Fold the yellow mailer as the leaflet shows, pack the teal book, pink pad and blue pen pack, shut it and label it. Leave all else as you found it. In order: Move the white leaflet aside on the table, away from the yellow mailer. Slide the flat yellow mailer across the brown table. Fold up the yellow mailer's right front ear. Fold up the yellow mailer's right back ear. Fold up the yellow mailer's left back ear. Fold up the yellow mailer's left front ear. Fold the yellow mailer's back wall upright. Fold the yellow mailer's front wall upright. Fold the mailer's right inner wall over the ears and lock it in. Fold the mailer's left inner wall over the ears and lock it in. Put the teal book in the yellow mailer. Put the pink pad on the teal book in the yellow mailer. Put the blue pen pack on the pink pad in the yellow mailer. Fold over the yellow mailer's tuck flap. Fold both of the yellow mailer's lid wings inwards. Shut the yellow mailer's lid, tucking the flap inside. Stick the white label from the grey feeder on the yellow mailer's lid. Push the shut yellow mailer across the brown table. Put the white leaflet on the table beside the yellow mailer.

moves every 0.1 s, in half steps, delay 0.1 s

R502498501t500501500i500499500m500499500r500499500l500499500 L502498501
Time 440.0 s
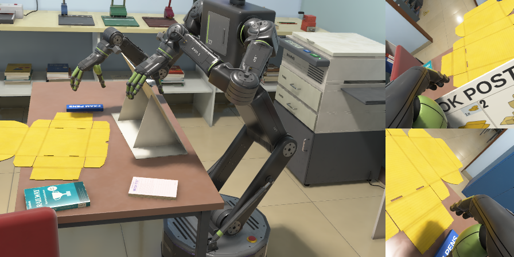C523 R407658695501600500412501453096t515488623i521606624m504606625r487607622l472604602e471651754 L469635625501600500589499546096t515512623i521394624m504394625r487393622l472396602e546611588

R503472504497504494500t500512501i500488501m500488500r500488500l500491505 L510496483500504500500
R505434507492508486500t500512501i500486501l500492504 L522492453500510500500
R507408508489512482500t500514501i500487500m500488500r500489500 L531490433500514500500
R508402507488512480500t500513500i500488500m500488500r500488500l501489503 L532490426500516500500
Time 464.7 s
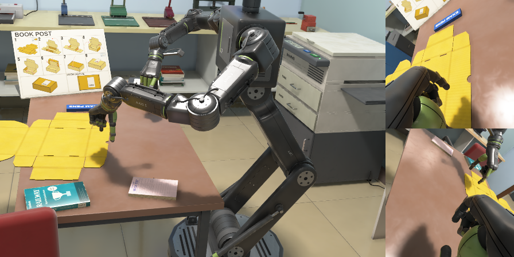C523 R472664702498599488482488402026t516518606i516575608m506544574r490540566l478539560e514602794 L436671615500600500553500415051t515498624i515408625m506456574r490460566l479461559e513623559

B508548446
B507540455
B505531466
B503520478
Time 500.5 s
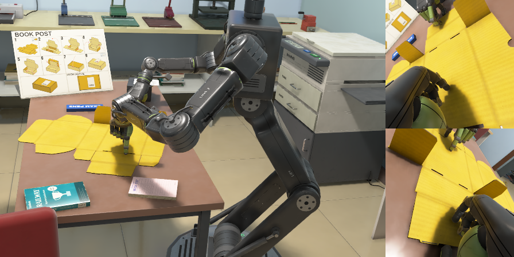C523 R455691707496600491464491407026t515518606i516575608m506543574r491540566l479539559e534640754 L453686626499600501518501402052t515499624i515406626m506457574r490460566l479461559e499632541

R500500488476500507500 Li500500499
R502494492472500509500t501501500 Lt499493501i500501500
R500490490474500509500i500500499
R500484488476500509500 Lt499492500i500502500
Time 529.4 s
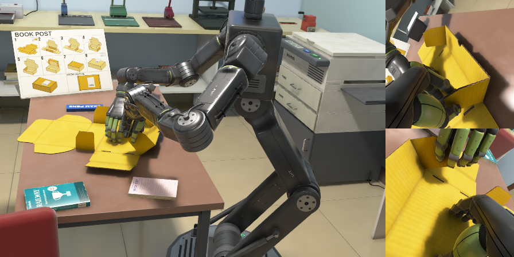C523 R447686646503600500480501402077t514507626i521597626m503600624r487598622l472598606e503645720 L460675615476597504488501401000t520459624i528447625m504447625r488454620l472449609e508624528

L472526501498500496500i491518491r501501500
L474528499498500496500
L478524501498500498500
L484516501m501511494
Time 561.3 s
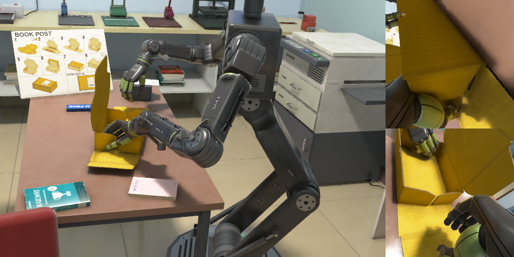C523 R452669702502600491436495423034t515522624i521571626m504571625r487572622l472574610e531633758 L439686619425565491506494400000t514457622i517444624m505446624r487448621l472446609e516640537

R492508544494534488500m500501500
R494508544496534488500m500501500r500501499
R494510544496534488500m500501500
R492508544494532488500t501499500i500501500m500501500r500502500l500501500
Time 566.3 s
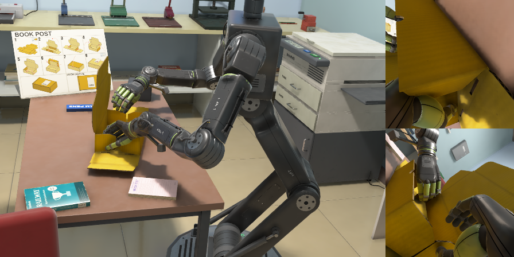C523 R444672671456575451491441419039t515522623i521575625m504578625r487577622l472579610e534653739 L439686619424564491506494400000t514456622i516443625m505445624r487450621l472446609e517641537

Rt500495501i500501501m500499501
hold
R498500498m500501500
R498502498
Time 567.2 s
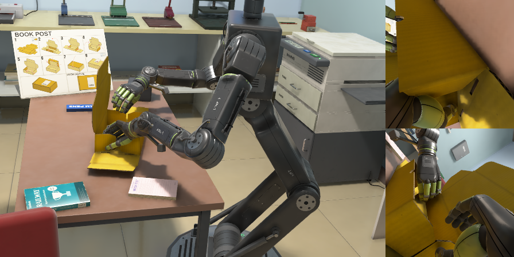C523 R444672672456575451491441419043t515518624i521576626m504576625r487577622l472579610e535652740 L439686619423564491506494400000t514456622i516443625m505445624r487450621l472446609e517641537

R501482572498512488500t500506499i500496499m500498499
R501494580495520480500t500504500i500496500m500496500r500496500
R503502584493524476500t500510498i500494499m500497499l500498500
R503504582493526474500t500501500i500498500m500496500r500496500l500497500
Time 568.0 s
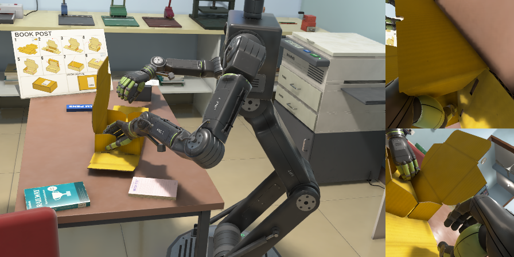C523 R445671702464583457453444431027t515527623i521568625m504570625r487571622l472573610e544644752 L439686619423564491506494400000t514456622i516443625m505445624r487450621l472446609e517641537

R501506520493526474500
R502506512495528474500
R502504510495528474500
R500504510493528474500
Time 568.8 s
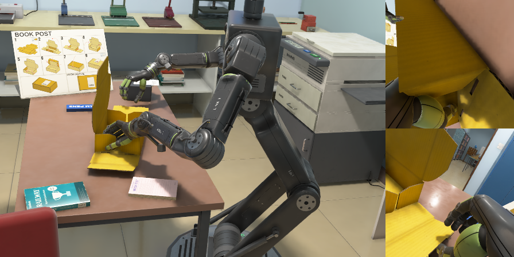C523 R447674710481590459414465463031t515524624i521570625m504570625r487571622l472573610e548634761 L439686619423564491506494400000t514456622i516443625m505445624r487450621l472446609e517641537

R500506510493528474500
R500506510493528474500
R500506512493528474500
R502506510493528472500
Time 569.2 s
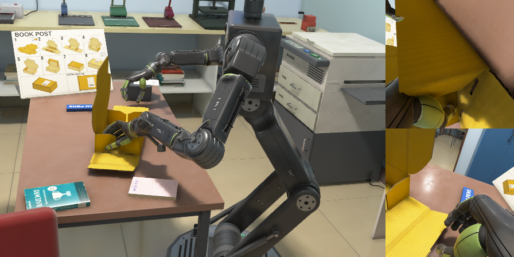C523 R448675713490590458403482483031t515524624i521570625m504570625r487571622l472573610e547633762 L439686619423564491506494400000t514456622i516443625m505445624r487450621l472446609e517641537

R502506510493526472500
R500506510495524476500
R500504506497516484500
hold
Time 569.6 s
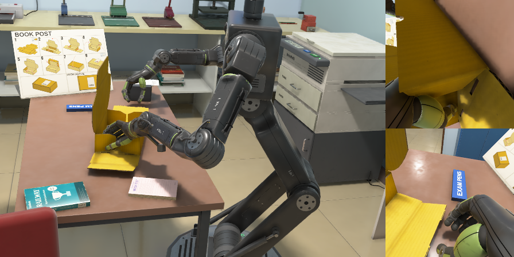C523 R450677715499589455400501503031t515524624i521570625m504570625r487571622l472573610e546634761 L439686619423564491506494400000t514456622i516443625m505445624r487450621l472446609e517641537

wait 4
R498498496
hold
hold
hold
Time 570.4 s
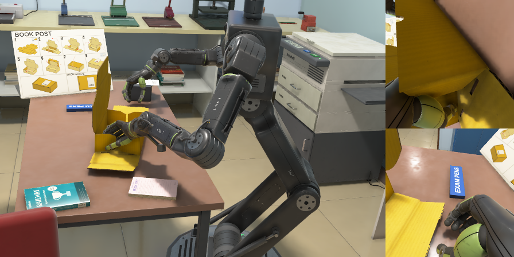C523 R450677715501589454400504506031t515524624i521570625m504570625r487571622l472573610e546634761 L439686619423564491506494400000t514456622i516443625m505445624r487450621l472446609e517641537

R500520494
R500540490
R499542482
R497524478
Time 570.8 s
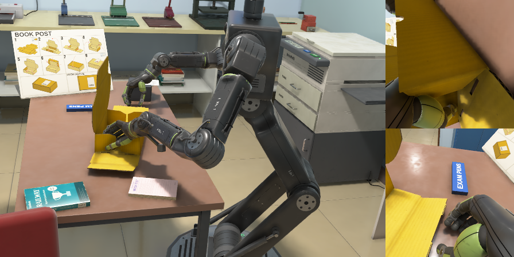C523 R450682714501589454400504506031t515524624i521570625m504570625r487571622l472573610e546636760 L439686619423564491506494400000t514456622i516443625m505445624r487450621l472446609e517641537

R499506474
R499490472
R499478472500498502500
R499472472500496502500t500499500i501502500
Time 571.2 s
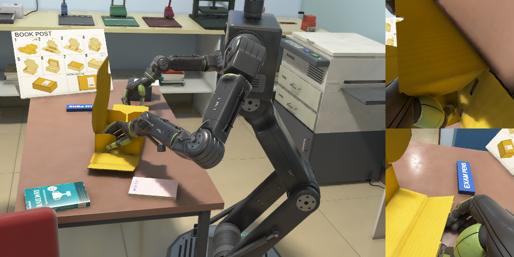C523 R450682709500589454400503506031t515524624i520569625m504570625r487571622l472573610e545639757 L439686619423564491506494400000t514456622i516443625m505446624r487450621l472446609e517641537

R499472472500494502500i501502501
R497470470502492504500t500499500i501503501m500501500r500501500l500501500
R497470470502488506500
R499466468504482508500t500498500i500504500m500503500r500503500l500502500
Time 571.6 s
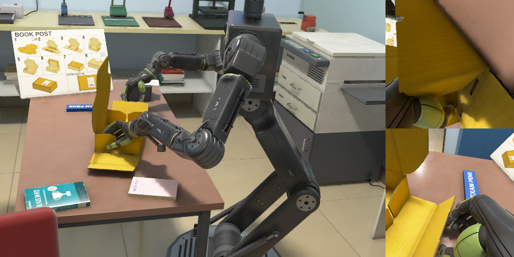C523 R450676704500589455400500501033t515523624i521570626m504571625r487571622l472573610e544639757 L439686619423564491506494400000t514456622i516443625m505445624r487450621l472446609e517641537

R499466466506478512500i500504500
R498464462507474516500t500497500i500505500m500503500r500503500l500503500
R498464462507472516500
R499464464505472514500i501503500
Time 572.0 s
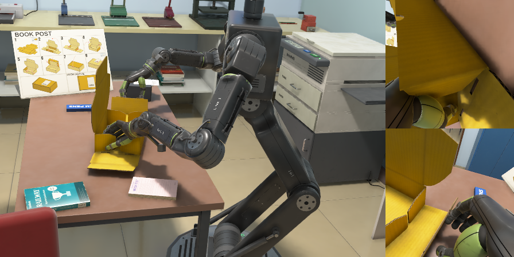C523 R450669697498591459402491484039t515521624i521575625m504574625r487574622l472576610e541638758 L439686618423564491506494400000t514456622i516443625m505445624r487449621l472446609e517641537

R497478476502482508500
Ri501501500
hold
Ri500498500
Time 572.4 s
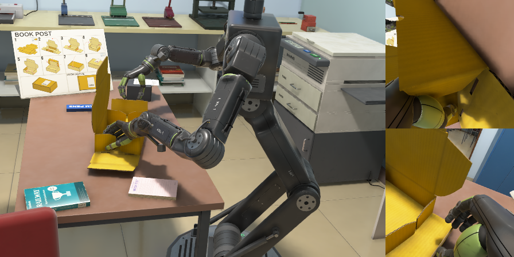C523 R450665693498592460405486473041t514519624i521576625m504574625r487575622l472577610e538637758 L439686619423564491506494400000t514456622i516443625m505445624r487449621l472446609e517641537

R500500498500500502500t501501500i499500500r500499500
R502500496502492512500t501505500i499498500m500499500
R504502494505486524500t502510499i500496500m500498500l500499500
R506504492507482530500t502514497i500493499m500496499
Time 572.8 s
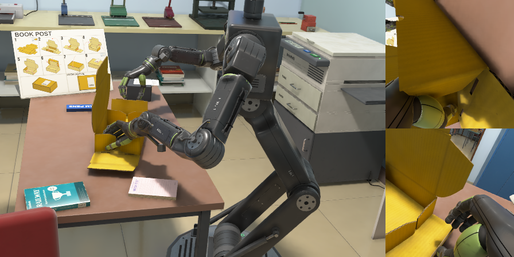C523 R450665693493592461407481469038t514521624i521575625m504574625r487574622l472577610e539637759 L439686619423564491506494400000t514456622i516443625m505445624r487449621l472446609e517641537

R506502494507482530500t501499500i500499500m500500501
R504502494507480528500t500493501m500501501
R504504492507480526500i500502501m500500501r500499500l501499500
R504506492507476524500t501495501
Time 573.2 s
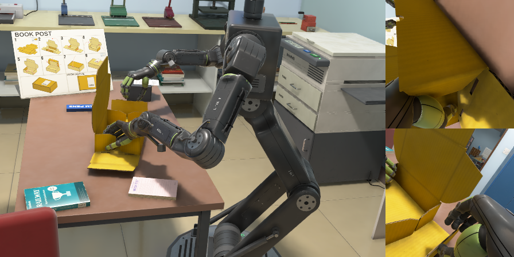C523 R451665693479591464418463456035t514522624i521572625m504573626r487574622l472576610e544635761 L439686619423564491506494400000t514456622i516443625m505445624r487450621l472446609e517641537

R506506494509474520500t502499501i500499500r500497500l500498500
R502504496511472514500t502507499i500497499m500498499r500493500l500493500
R502504494510470508500t502513498i500494499m500497499
R500504494510468506500t502517496i500493498m500496498
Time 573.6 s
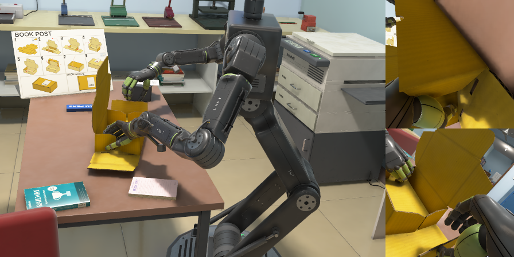C523 R452666692474590465434457438034t514522624i521571625m504571625r487569622l472571610e543630764 L439686619423564491506494400000t514456622i516443625m505445624r487450621l472446609e517641537

R502504494512466508500t501511497i500496499m500498499
R500504494512466508500t501509498i500497500m500499500
R500506494512466506500t501502499i500500501
R500506496514468505500t501504499i500499500
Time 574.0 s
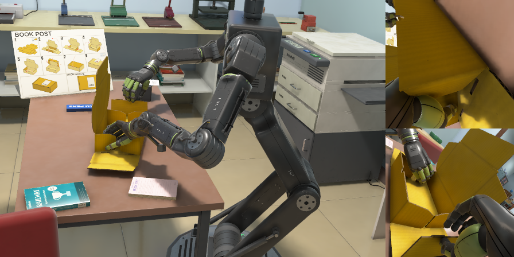C523 R453667691477592467454460421017t515534622i521565624m504568624r487566622l473568610e539630763 L439686619423564491506494400000t514456622i516443625m505445624r487450621l472446609e517641537

R500508498516468507500t501500500i500500499
R498512500518470505500t501503500i500499499
R496516502520472505500t500500501i500501500
R496516504522472507500t501503499i500499500
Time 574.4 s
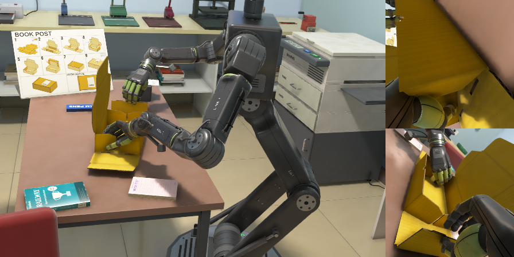C523 R453670692480594473475469408016t516535622i521564624m504568624r487566622l473568610e533631761 L439686619423564491506494400000t514456622i516443625m505445624r487450621l472446609e517641537

R496516504522474507500t500499500i500501500
R496514502520476505500t500503499i500499500
R496512502516478503500t500499500i500501500
R498508500512486504500t500503499i500499500
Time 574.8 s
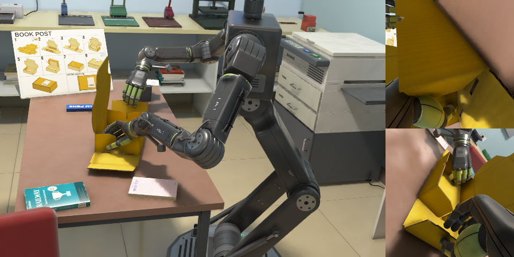C523 R453673693479597485497484401016t516535622i521564624m504568624r487566622l473568610e526631759 L439686619423564491506494400000t514456622i516443625m505445624r487450621l472446609e517641537

Rt501500500i500501500
R498500496504500500500t500503499i500499500
Rt501504499m500499500
Rt501508498i500495499m500496499r500497500l500497500
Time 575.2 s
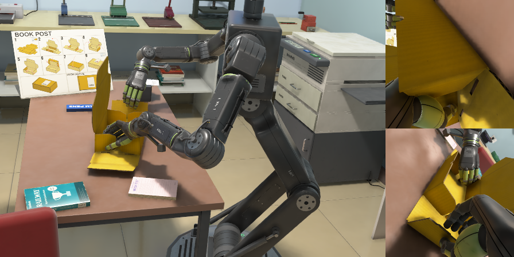C523 R453674694479597488499488401017t516535622i521564624m504568624r487566622l473568610e525630759 L439686619423564491506494400000t514456622i516443625m505445624r487450621l472446609e517641537

Rm500496499
Rt500507499i500496500m500496500r500496500l500496499
Rt500505499m500497500
Rt500505499i500497500m500497500r500497500l500497500
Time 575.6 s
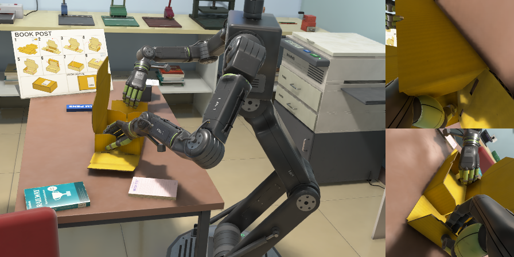C523 R453674694479597488499487401006t516540621i521559623m504563624r487563622l473564609e525630758 L439686619423564491506494400000t514456622i516443625m505445624r487450621l472446609e517641537

Rt501505499i500497500m500497500r500497500l500497500
Rt501505499i500497500m500497500r500497500
Rt501506499i500497500m500497500r500497500l500497500
Ri500496499m500497500r500497500
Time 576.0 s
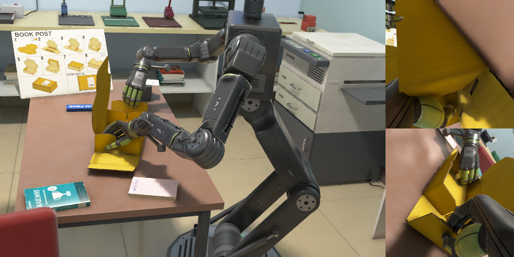C523 R453674694479597488499487401001t516542621i521557624m504560624r487559622l472561609e525630758 L439686619423564491506494400000t514456622i516443625m505445624r487450621l472446609e517641537

R500498496502500500500t502515493i499491496m500496498l500498500
R500498496504500500500t503520490i499488495m501495498r501495498
R500498496t503522489i499487495m501494498r501494498l500498500
Ri500487495
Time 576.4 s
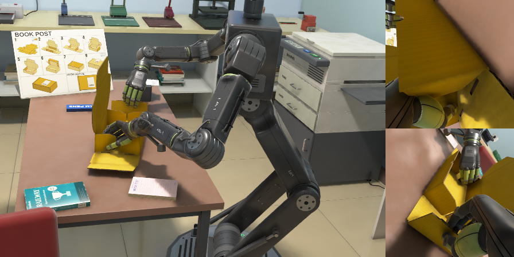C523 R453674693479597489499489401000t516544621i520556624m504557623r487557622l472559609e525630759 L439686619423564491506494400000t514456622i516443625m505445624r487450621l472446609e517641537

Rt503522489i500486495m500494498r501495498l500498500
Rt503523488i500486494l500498500
Rt503524488m500493498l500498500
R500488492502500500500i499486494
R499472486504500500500
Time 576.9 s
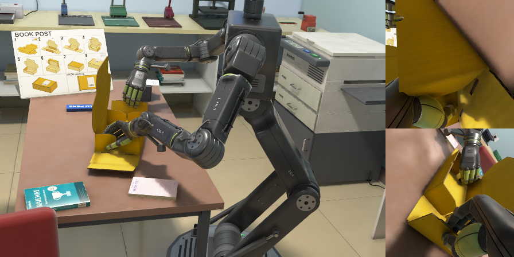C523 R453673693479597490499489401000t516544621i521555624m504556624r488557622l472556609e525630759 L439686619423564491506494400000t514456622i516443625m505445624r487450621l472446609e517641537

R497464480506500500500
R497462476508500500500
R497464472508500500500
R497466468508502500500
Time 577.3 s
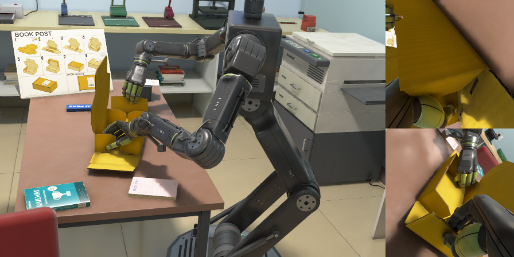C523 R453666689479598494500494400000t516544621i520555624m504556625r488557622l472555609e521629758 L439686618423564491506494400000t514456622i516443625m505445624r487449621l472446609e518641536

R497470464510502500500
R496474462510500502500
R498478462508500502500
R498480458508502500500
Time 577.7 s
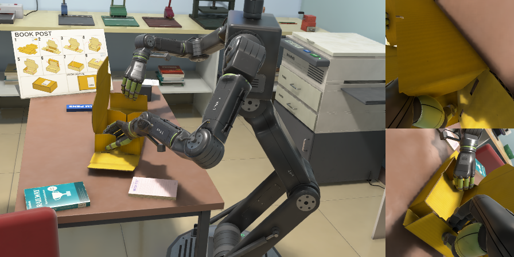C523 R453661683479598501500501400000t516544621i520555624m504557625r488558622l472555609e515628755 L439686619423564492506494400000t514456622i516443625m505445624r487450621l472446609e517641537

R498486458508502500500
R496490460508500500500
R496492462508500500500
R498494462508502502500
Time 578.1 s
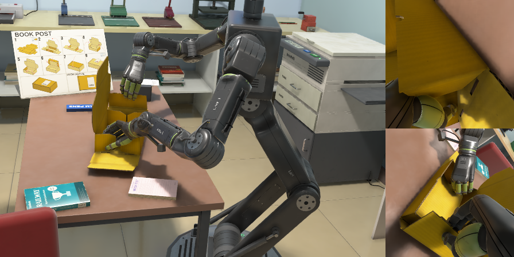C523 R453658675480598507500507400000t515544621i520555624m504557625r488559622l472555609e508628750 L439686619423564491506494400000t514456622i516443625m505445624r487450621l472446609e517641537

R497496470
hold
R498500496500500500500
hold
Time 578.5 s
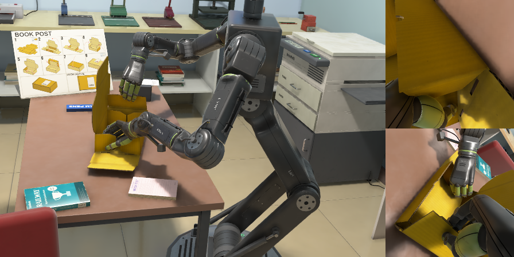C523 R453657670479597511500511401000t515544621i520555624m504557625r488559623l472555609e504628745 L439686619423564491506494400000t514455622i516443625m505445624r487450621l472446609e517641537

hold
R498500496t505523488m500492496r500493497
R500496490
R499494484
R499492484
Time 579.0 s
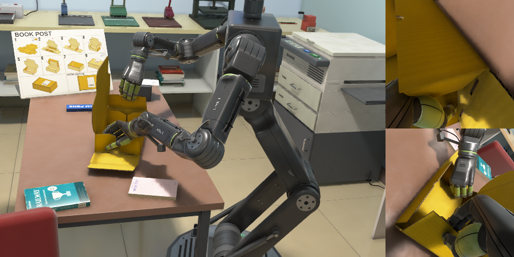C523 R453657669479597511500511401000t515544621i520556624m504557625r487559623l472555609e503628745 L439686619423564491506494400000t514455622i516443625m505445624r487450621l472446609e517641537

R500494502496502500500
R501498530492502500500
R502504548488502500500
R502506550488500500500t505522489
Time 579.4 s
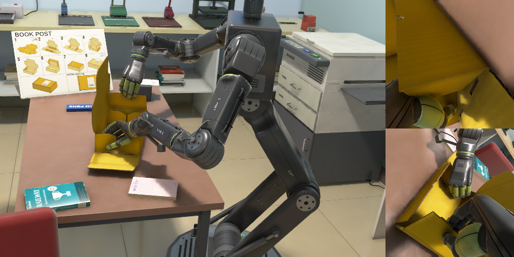C523 R453656672479598507499507400000t515544621i520556624m504557625r487559622l472555609e505628747 L439686619423564492506494400000t514455622i516443625m505445624r487450621l472446609e517641537

R500508544488500500500t502511495i500493497m500496498r500497499
R500508538486502501500t500499500i500501500m500501500r500501500
R499510534484502501500t500498500i500502500m500503500r500503500l500503500
R499510532484500501500t500501500i499500500m500501500r500501500l500501500
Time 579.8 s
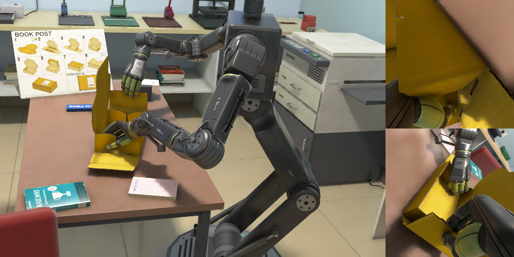C523 R453658681479598497499497400000t515542622i520557625m504558625r487559622l472555609e514627754 L439686619423564492506494400000t514455622i516443625m505445624r487450621l472446609e517641537

R499506532484500501500t500499500i500501500m500502500r500503500l500503500
R499500530482500499500i500501500r500502500
R499482526482500499500t500489501i501509500m500507500r500507500l500510500
R499460522482502499500t500491501i501506500m500503500r501503500l500506500
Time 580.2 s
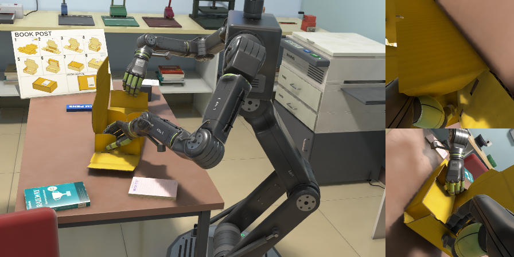C523 R454659688479597484499484401004t515541622i520559625m504560625r487562622l472559609e521628759 L439686619423564491506494400000t514455622i516443625m505445624r487450621l472446609e517641537

R497458522484508495500t500489502i501506501m500506500r501505500l500509500
R493476524490518488500t500495501i500501500m500502500r500501499l500504500
R491494526493526482500t500495501i500502500m500503500r500502499l500504500
R491504528495528478500i500501500m500501500
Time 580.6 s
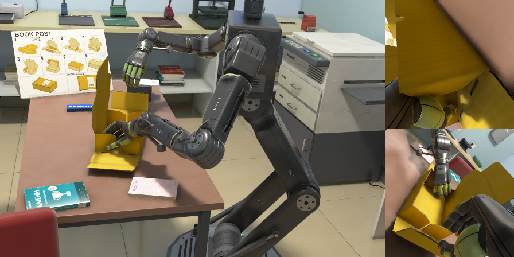C523 R453652693482595476489474404022t515529624i521565625m504566625r487567622l472568609e525625762 L439686619423564491506494400000t514455622i516443625m505445624r487450621l472446609e517641537

R491508530497530476500t500497500i500502500m500502500l501502500
R489508530499530476500t500498500r500501500
R489508530499530478500
R491510528497530478500i500501500r500501500l500501500
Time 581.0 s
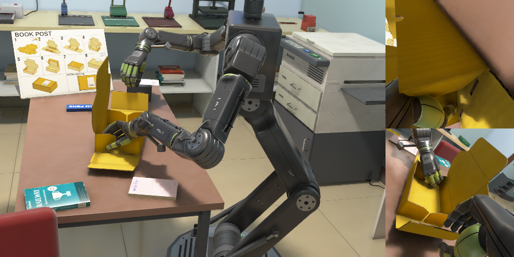C523 R452654700494597476464476410027t515526624i521567625m504568625r487568621l473570609e527623764 L439686619423564491506494400000t514455622i516443625m505445624r487450621l472446609e517641537

R491512528497530478500e510484512
R491514524497530480500t500499500m500501500
R491516518495532480500
R490522512493532480500
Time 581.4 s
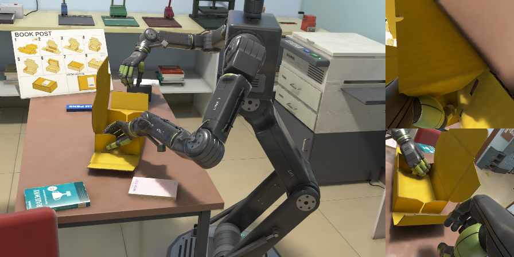C523 R450656706504596474441481421028t515526624i521568625m504569625r487569621l473571609e529621766 L439686619423564491506494400000t514455622i516443625m505445624r487450621l472446609e517641537

R490526508491532482500
R492530504491532484500t500499500i500501500r500501500l500501500
R494534498489532484500
R494536492489532486500
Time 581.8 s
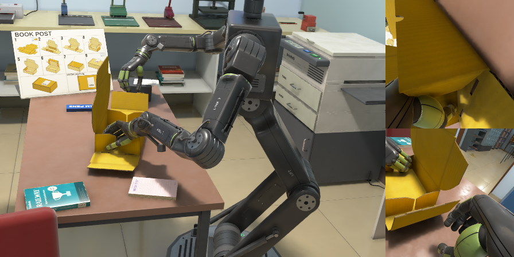C523 R449662708509594466422485439029t515525624i521569625m504569625r487569621l473571609e532621766 L439686619423564491506494400000t514455622i516443625m505445624r487450621l472446609e517641537

R492540488487532486500
R493542486488532488500
R494542488488532488500
R494542488488532488500
